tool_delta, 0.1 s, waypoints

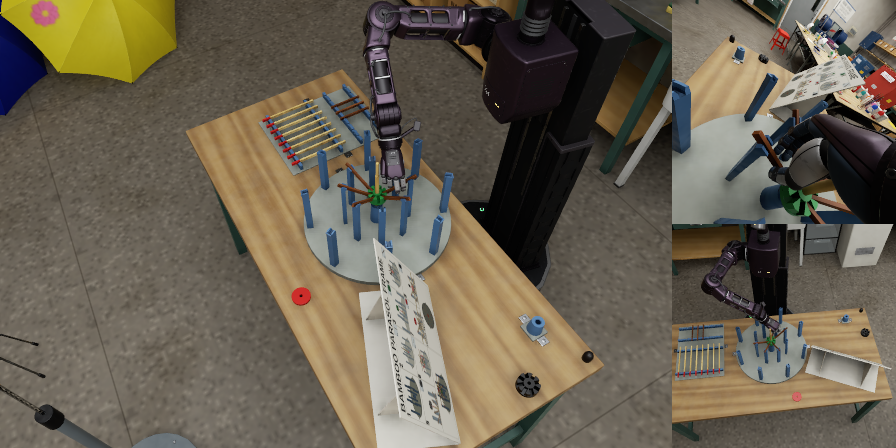R 112 1161 968, 9 100 3, 3 3 -100, 15, tips 12 26 105, 20 53 105, 5 53 105, -9 33 56, -18 32 50. Base. Camera 1310, -5 81 59, 100 6 0

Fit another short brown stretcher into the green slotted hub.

R500500500500500500501t500500500i500500500m500499500r500500500l500500499 B500500500
